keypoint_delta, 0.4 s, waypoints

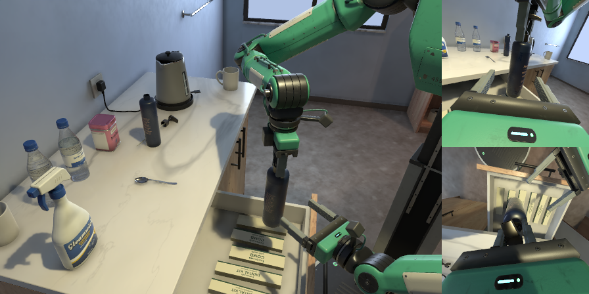R 141 512 626, 1 100 1, 8 1 -100, 29. L 189 594 548, -60 0 80, 80 1 60, 90. Camera 850, 0 58 81, 100 0 0

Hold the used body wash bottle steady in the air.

R499501500501500495500500505 L499499504
